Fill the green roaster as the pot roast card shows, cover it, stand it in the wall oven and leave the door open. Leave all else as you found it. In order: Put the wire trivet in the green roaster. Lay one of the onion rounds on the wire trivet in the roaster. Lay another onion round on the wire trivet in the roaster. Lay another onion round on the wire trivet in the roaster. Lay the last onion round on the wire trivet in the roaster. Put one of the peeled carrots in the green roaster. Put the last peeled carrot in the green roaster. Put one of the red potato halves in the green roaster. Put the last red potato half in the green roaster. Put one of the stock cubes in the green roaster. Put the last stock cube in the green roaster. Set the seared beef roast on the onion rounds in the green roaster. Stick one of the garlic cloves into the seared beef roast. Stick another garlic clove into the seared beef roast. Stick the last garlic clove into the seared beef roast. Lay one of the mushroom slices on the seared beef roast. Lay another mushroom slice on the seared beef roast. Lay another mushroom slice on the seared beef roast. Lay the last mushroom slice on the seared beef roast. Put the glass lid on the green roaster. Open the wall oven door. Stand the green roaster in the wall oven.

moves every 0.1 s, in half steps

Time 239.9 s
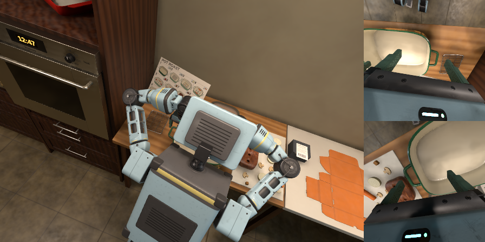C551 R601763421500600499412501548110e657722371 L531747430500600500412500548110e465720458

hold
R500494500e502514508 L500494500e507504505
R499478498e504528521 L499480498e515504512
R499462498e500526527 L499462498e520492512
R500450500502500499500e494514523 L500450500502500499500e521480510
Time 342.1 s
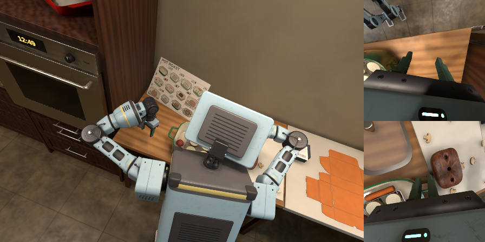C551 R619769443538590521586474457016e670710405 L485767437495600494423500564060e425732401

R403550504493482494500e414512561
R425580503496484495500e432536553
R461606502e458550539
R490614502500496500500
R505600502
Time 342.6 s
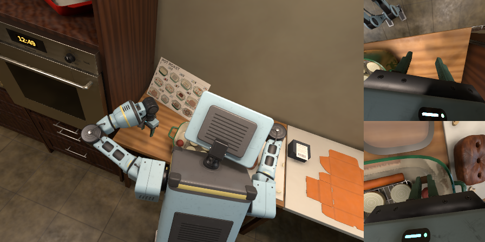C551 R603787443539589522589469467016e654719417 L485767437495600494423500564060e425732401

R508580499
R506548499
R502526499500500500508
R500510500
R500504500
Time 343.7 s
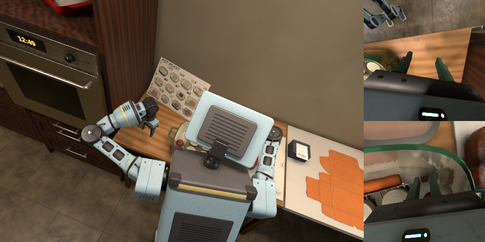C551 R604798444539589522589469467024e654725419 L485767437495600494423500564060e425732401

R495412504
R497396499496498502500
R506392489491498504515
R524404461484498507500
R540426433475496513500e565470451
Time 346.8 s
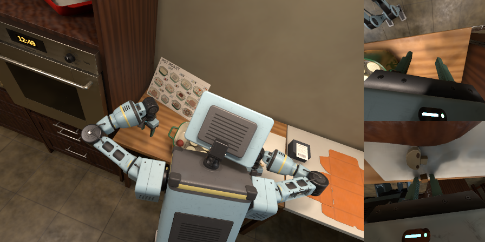C551 R642802383497588452600500494027e703739362 L485767437495600494423500564060e425732401

hold
R500500500502500499497
hold
R500500500500500500497
hold
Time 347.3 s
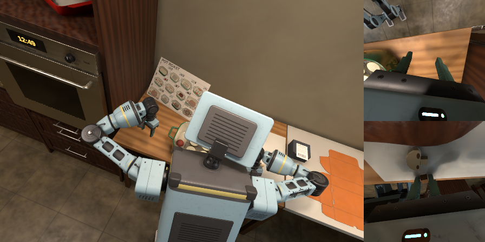C551 R642802383497588453600500494021e703739362 L485767437495600494423500564060e425732401

R500500500500500500497
hold
R500500500500500500497
hold
R500500500500500500497
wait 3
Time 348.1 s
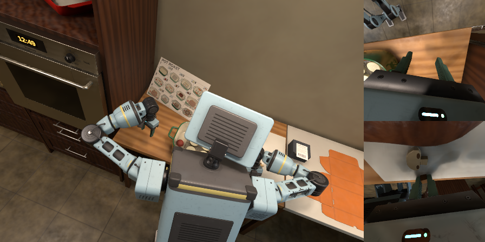C551 R642802383497588453600500494015e703739362 L485767437495600494423500564060e425732401

R500484500
R498462501
R493432503500502500500
R481408506500508500500e496466511
R459400516501516497500e490456535
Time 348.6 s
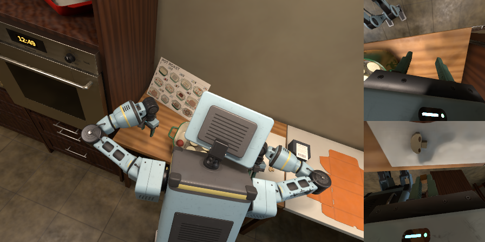C551 R640789383496588454600500492015e703735362 L485767437495600494423500564060e425732401

R438406528501524497500e479454556
R413428540501534497500e469456578
R394452546503544497500e457458590
R384478550503548497500e449460591
R381494552503548497500
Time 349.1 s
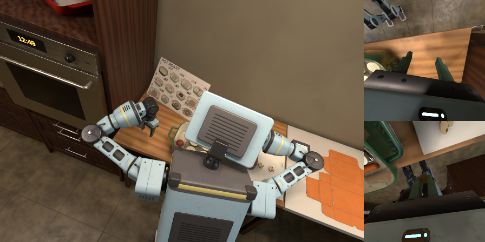C551 R613772395484590460590496456015e694723382 L485767437495600494423500564060e425732401

R379504553501548497500
R377508554502550499500e432478582
R380514555502550499500e425480576
R380518555500550500500e422484570
R380522555499550503500e421490564
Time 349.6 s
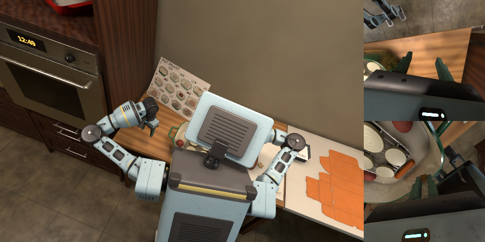C551 R585775408472591469566494425015e674718404 L485767437495600494423500564060e425732401

R382526554499550503500e416490558
R382530554497548503500e410494554
R383532553495548504500e410498548
R383534553495548504500e407500542
R385540552495548504500e403504537
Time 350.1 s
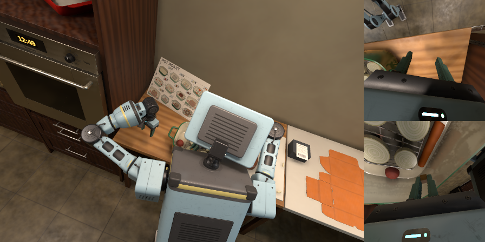C551 R551783423458589482524491403015e650716418 L485767437495600494423500564060e425732401

R397554549498542505500e407514531
R413572541497536503500e418528526
R443578528497524503500e437532520
R470572516499514503500e464534512
R490552507e484528507
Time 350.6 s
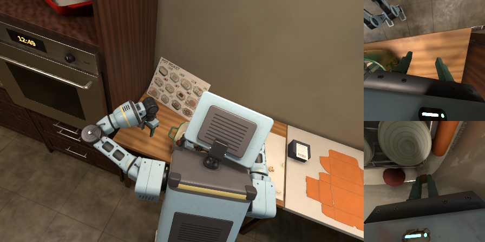C551 R535801431453588489501488401015e631723424 L485767437495600494423500564060e425732401

R498530501503502501508
R500514500
hold
hold
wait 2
R500484500
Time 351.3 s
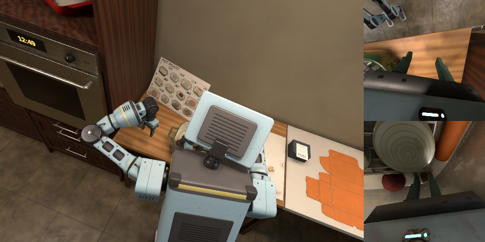C551 R535803431453588491501490401023e630725425 L485767437495600494423500564060e425732401

R500464500
R500430500
R500404500e516450486
R500390500e514442483
R499394498e514450483
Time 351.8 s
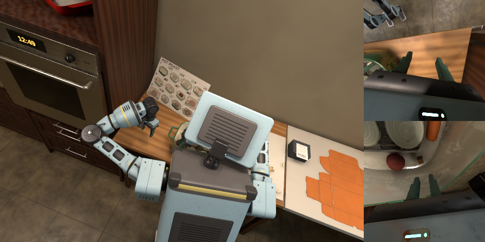C551 R535784431453588491500490401023e634715422 L485767437495600494423500564060e425732401

R499418498e508466488
R500448500e501480493
R501476502e503492497
Re504498498
hold
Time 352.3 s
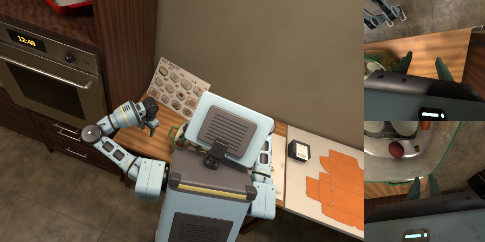C551 R535771431453588491501490401023e635709420 L485767437495600494423500564060e425732401

hold
B500500499
B502500491
B506499476
B509498459
B512497445
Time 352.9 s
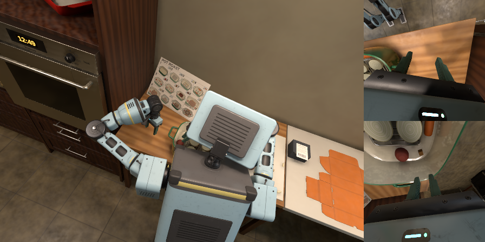C551 R539771433453588493496490401023e641709417 L490767441495600495426500568060e431732411

B515496436
B516496432
B515496434
B513496440
B511497450
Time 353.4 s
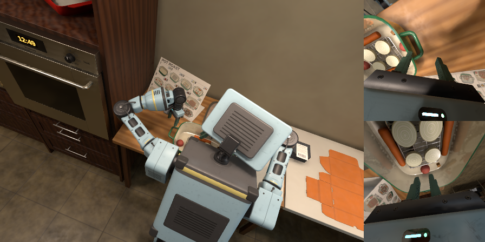C551 R567771442452588504473490404023e662709402 L521767462493600496444500583060e456732446

B508498464
B504499481
hold
R497500497
hold
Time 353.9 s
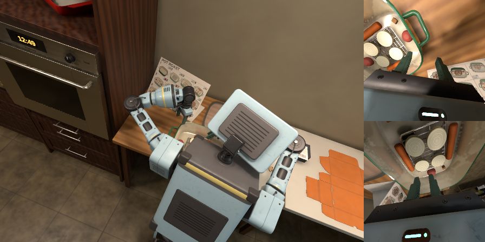C551 R578771443453588509464490407023e667709396 L534767467493600496452500588060e465732455

hold
hold
hold
hold
R514498503503492497492 L514498491499498499460
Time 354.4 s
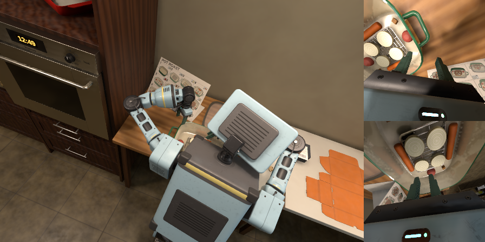C551 R578771443453588508464490407023e667709396 L534767467493600497452500588060e465732455

R534496505507482493500 L532498481499494499460
R565494510511466486500 L562496465497488497460
R591492513517450480500e532508481 L587494451496482496500
R609490517519440477500e535508478 L602494440496478493500
R616492518519438474500e534506477 L608494438494478492500
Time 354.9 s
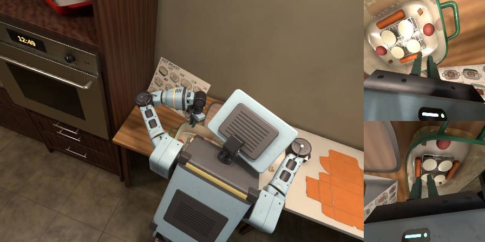C551 R600769446465594504504506400015e674712392 L554766455498600493440504580015e479730463

R618498519519434474500e532510478 L609494436494478492500
R618504519518432473500e529508478 L609496436493478493500
R619510521515432473500e527512481 L612500436493476493500
R619516521512432476500e524514484 L611502438493476493500
R619526521510432476500e522518486 L611506438494478492500
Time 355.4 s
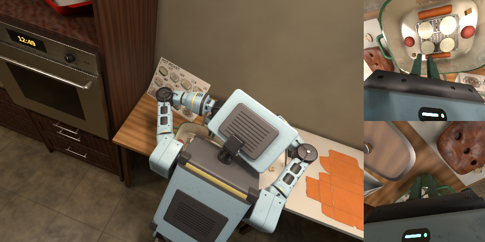C551 R631772452485599503564512424015e682715387 L584766439506599488425512565015e507725471

R619530521508430474500e521520487 L611510438494478492500
R612532520505434474500e518518487 L611512438493478493500
R601530517505442477500e515514490 L611514438491478492500
R574524513503456483500e510510493 L611520438491478492500
R547514509503472489500 L609522439493478493500
